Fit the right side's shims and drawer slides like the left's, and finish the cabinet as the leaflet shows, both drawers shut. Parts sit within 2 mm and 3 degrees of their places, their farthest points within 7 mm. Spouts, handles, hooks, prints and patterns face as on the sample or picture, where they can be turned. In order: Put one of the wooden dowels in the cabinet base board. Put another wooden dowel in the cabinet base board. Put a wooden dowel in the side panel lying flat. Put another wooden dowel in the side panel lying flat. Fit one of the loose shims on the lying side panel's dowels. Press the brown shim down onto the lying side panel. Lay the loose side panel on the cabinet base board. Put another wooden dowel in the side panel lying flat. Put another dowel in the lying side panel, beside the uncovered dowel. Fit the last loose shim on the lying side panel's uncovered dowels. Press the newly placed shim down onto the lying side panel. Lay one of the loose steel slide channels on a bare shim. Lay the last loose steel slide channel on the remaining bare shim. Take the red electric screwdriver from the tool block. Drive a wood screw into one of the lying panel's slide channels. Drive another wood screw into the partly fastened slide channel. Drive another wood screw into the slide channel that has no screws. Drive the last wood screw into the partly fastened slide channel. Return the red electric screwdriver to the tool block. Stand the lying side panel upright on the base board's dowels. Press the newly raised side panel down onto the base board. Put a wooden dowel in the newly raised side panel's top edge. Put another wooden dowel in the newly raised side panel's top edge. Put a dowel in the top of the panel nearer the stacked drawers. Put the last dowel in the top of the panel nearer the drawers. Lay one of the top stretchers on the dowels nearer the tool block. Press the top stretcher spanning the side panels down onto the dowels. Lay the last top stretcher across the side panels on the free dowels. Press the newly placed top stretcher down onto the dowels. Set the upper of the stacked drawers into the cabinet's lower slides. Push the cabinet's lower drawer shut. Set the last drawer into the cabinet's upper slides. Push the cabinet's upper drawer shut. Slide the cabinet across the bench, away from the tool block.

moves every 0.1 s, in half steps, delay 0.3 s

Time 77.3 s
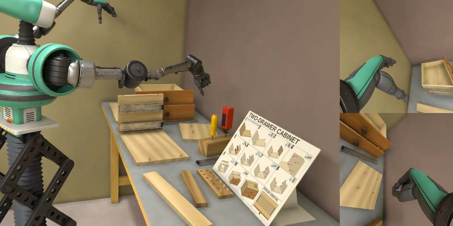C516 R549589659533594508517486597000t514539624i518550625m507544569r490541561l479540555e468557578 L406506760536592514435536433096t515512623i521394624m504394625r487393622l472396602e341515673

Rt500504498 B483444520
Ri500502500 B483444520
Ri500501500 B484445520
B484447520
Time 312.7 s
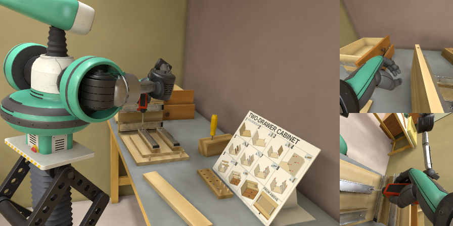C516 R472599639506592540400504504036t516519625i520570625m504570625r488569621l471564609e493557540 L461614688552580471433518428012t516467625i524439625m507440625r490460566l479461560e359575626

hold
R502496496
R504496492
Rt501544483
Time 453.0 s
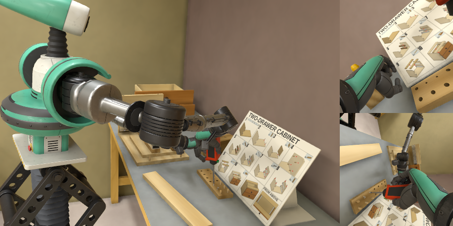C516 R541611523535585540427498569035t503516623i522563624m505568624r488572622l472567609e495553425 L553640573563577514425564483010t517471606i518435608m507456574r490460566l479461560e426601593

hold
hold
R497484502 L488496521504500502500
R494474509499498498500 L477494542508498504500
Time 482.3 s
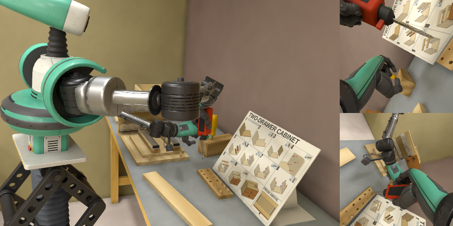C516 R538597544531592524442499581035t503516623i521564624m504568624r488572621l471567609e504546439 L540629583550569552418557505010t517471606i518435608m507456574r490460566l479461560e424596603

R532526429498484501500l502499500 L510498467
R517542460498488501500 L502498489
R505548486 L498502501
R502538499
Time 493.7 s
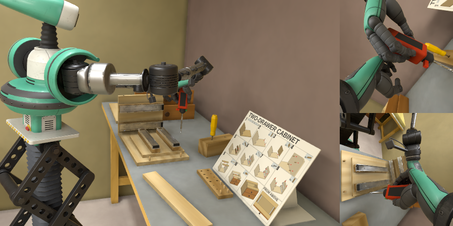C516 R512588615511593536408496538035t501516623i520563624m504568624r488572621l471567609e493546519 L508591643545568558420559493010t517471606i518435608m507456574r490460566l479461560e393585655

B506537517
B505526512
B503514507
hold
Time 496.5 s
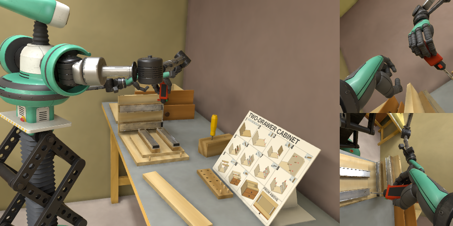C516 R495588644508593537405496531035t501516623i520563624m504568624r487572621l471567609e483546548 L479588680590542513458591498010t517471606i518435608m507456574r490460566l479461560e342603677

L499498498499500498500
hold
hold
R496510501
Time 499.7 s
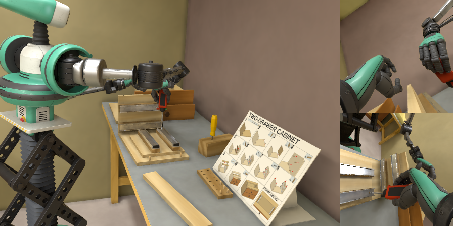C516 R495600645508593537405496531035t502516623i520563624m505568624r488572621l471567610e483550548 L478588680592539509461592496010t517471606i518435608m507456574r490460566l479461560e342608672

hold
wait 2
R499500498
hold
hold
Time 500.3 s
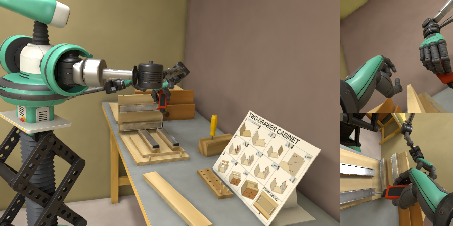C516 R495601645508593537405496531035t502516623i520563624m505568624r488572621l471567610e483550548 L478588680592539509461592496010t517471606i518435608m507456574r490460566l479461560e342608672

R498496501
hold
hold
R499498498
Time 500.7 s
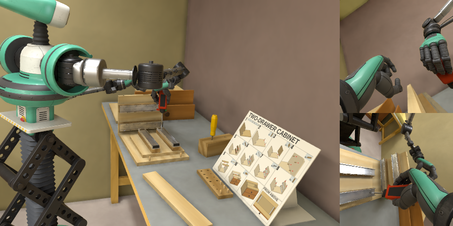C516 R494601645508593537405496531035t502516623i520563624m505568624r488572621l471567610e483551548 L478588680592539509461592496010t517471606i518435608m507456574r490460566l479461560e342608672

hold
R500500500
R500498500
hold
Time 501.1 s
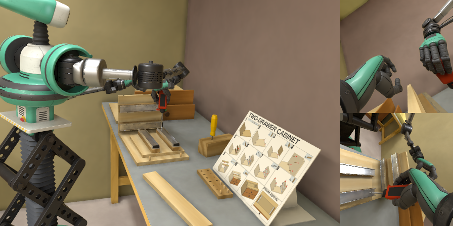C516 R494601645508593537405496531035t502516623i520563624m505568624r488572621l471567610e483551548 L478588680592539509461592496010t517471606i518435608m507456574r490460566l479461560e342608672

hold
R499500498
hold
hold
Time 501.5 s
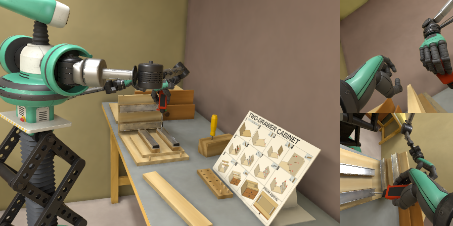C516 R494601645508593537405496531035t502516623i520563624m505568624r488572621l471567610e483551548 L478588680592539509461592496010t517471606i518435608m507456574r490460566l479461560e342608672

R497500500500512500500
R496498501500524500500e498490474
R496498501500520500500
hold
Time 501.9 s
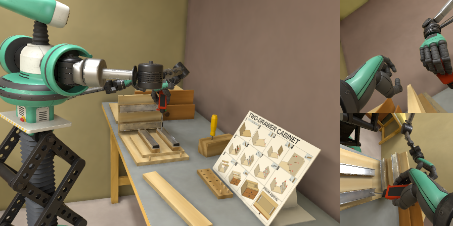C516 R494601645509593536406496533035t502516623i520563624m504567624r488572621l471567610e483551547 L478588680592539509461592496010t517471606i518435608m507456574r490460566l479461560e342608672

hold
hold
hold
R498498501500514500500
R497498502500524500500
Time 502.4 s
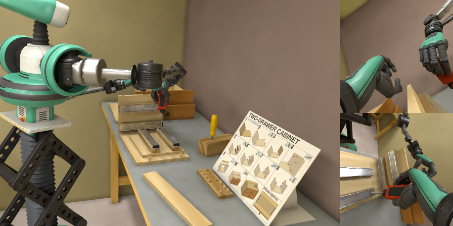C516 R494601646512593535409496542035t502516623i520563624m504567624r488572621l471567610e483550545 L478588680592539509461592496010t517471606i518435608m507456574r490460566l479461560e342608672

R496498501500520500500
hold
R500498500502502499500m500488496
hold
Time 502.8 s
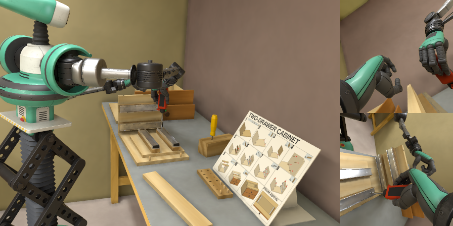C516 R494601646516593533414496552035t502516623i520563624m504567624r488572621l471567610e482549542 L478588680592539509461592496010t517471606i518435608m507456574r490460566l479461560e342608672

hold
R497498502500514500500
R495498504500524500500
R496498501500520500500
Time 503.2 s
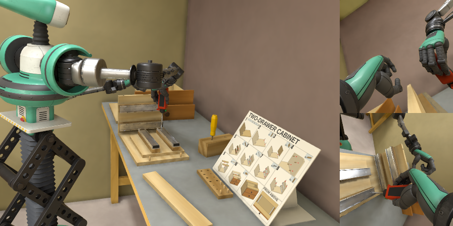C516 R494601646517593534415496552035t502516623i520563624m504567624r488572621l471567610e482549542 L478588680592539509461592496010t517471606i518435608m507456574r490460566l479461560e342608672

hold
hold
hold
hold
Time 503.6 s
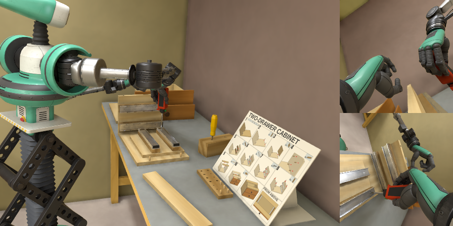C516 R493601646521593531422497562035t502516623i520563624m504567624r488572621l471567610e482549540 L478588680592539509461592496010t517471606i518435608m507456574r490460566l479461560e342608672

R497498502500514500500
R495498504500526500500
R497498502502520499500
R498498501502508499500
R500498500
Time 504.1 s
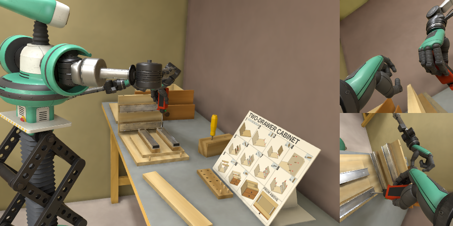C516 R493601647522593530426497567035t502515623i520563624m504567624r488572621l471567610e482548539 L478588680592539509461592496010t517471606i518435608m507456574r490460566l479461560e342608672

hold
R500498500500502500500
R498498501500514500500e500490500
R497498502500524500500
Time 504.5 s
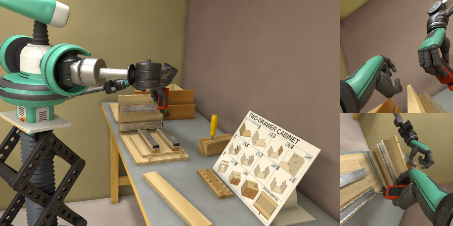C516 R493601647525593529430497571035t502516623i520563624m504567624r488572621l471567610e482548538 L478588680592539509461592496010t517471606i518435608m507456574r490460566l479461560e342608672

R497498502500520500500
hold
hold
hold
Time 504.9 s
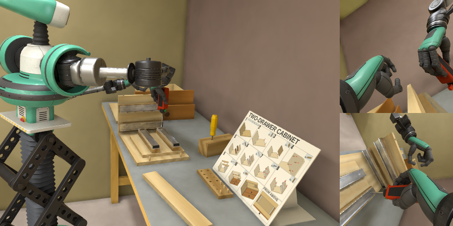C516 R493602647527593525439497579035t502516623i520563624m504567624r488572621l471567610e481546537 L478588680592539509461592496010t517471606i518435608m507456574r490460566l479461560e342608672

R498498501500514500500
R497498502500526500500
R497498502502520499500
hold
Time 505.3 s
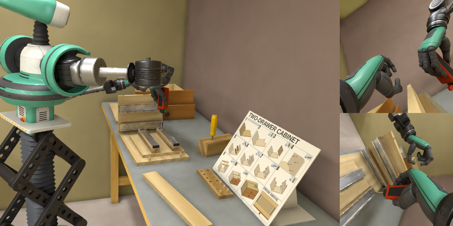C516 R493602647528593524442497581035t502516623i520563624m504567624r488572621l471567610e481546537 L478588680592539509461592496010t517471606i518435608m507456574r490460566l479461560e342608672

hold
hold
hold
R498498501
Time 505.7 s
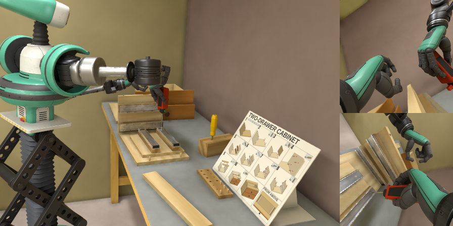C516 R493602647531593522449497586035t502516623i520563624m504567624r488572621l471567610e481545536 L478588680592539509461592496010t517471606i518435608m507456574r490460566l479461560e342608672

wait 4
R500494500
hold
hold
hold
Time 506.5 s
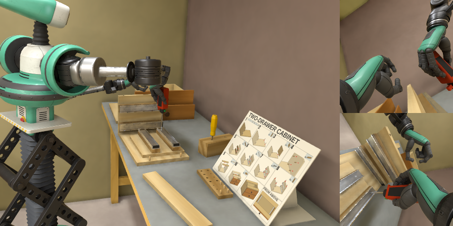C516 R493602647531593522449497586035t502515623i520563624m504567624r488572621l471567610e481545536 L478588680592539509461592496010t517471606i518435608m507456574r490460566l479461560e342608672

hold
hold
hold
R498494501
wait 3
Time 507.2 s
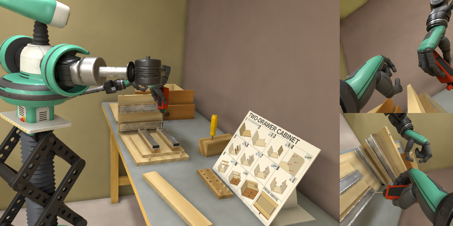C516 R493601648530593522449497586035t502515623i520563624m504567624r488571621l471567610e481545536 L478588680592539509461592496010t517471606i518435608m507456574r490460566l479461560e342608672

R497498500
R497500500
R499500498
R499502498
hold
R497502500
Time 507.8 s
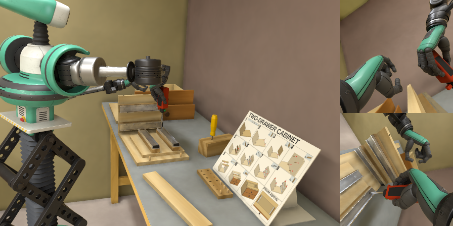C516 R493601648531593521449497586035t502515623i520563624m504567624r488571621l471567610e481545536 L478588680592539509461592496010t517471606i518435608m507456574r490460566l479461560e342608672

hold
R500502500
R500504500
hold
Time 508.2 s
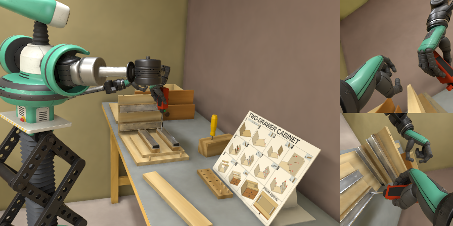C516 R493602647531593522449497586035t502515623i520563624m504567624r488571621l471567610e481545536 L478588680592539509461592496010t517471606i518435608m507456574r490460566l479461560e342608672

R500506500
R500508500
Rt508548484m500488495
hold
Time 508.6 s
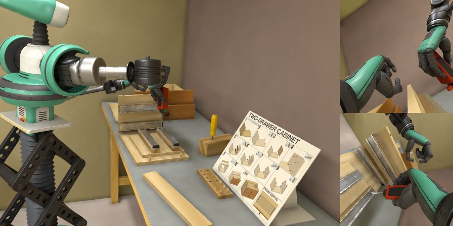C516 R493602647531592522449497586035t502515623i520563624m504567624r488571621l471567610e481545536 L478588680592539509461592496010t517471606i518435608m507456574r490460566l479461560e342608672

hold
hold
hold
hold
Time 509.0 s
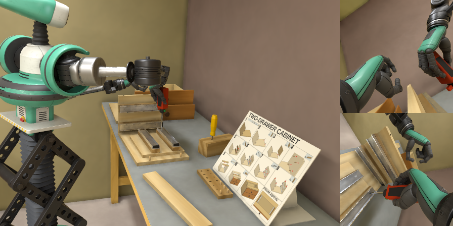C516 R492602647531592522449497586035t501515623i520563624m504567624r488571621l471567610e481545536 L478588680592539509461592496010t517471606i518435608m507456574r490460566l479461560e342608672

hold
hold
hold
hold
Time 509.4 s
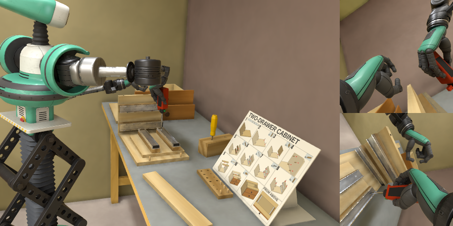C516 R492602647531592522449497586035t501515623i520563624m504567624r488571621l471567610e481545536 L478588680592539509461592496010t517471606i518435608m507456574r490460566l479461560e342608672

hold
hold
hold
hold
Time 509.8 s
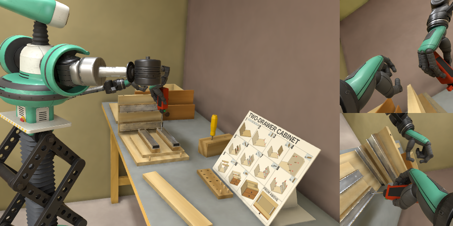C516 R492602647531592522449497586035t501515623i520563624m504567624r488571621l471567610e481545536 L478588680592539509461592496010t517471606i518435608m507456574r490460566l479461560e342608672

R500508500
R500510500
hold
R502512499
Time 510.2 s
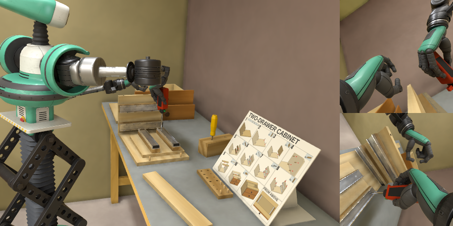C516 R492602648531592522449497586035t501515623i520563624m504567624r488571621l471567610e481545536 L478588680592539509461592496010t517471606i518435608m507456574r490460566l479461560e342608672

R502514499
hold
R500516500
hold
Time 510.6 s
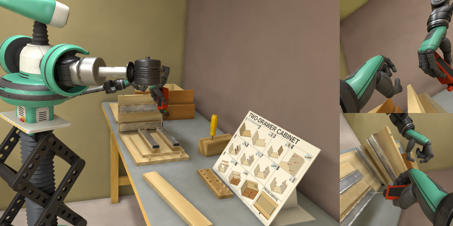C516 R492602648531592522449497586035t501515623i520562624m504567624r488571621l471567610e481545536 L478588680592539509461592496010t517471606i518435608m507456574r490460566l479461560e342608672

R502516499
R502518499
R502518499
R502520499
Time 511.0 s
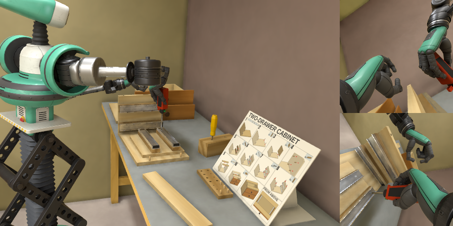C516 R492602648532592522449497586035t500515623i520562623m504567623r488571621l471567610e481546536 L477588680592539509461592496010t517471606i518435608m507456574r490460566l479461560e342608672

R502520499
R502522499
Rt511549484i500482493r499496499l501498500
R502522499
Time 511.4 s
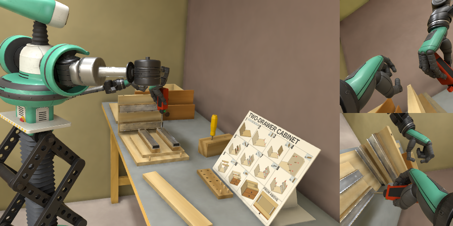C516 R492603648532592523449497586034t500515623i520562623m504567623r488571621l470567610e481546536 L477588680592539509461592496010t517471606i518435608m507456574r490460566l479461560e342608672

R502524499
hold
hold
Rt518550483i499484495m501491498r501496500l503496499
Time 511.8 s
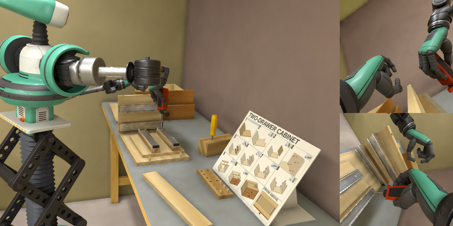C516 R492603648532592523449497586034t500515623i521562623m504567623r487572621l470567610e481546537 L477588680592539509461592496010t517471606i518435608m507456574r490460566l479461560e342608672

hold
hold
hold
Ri500482493m500490497r500495499l501498500
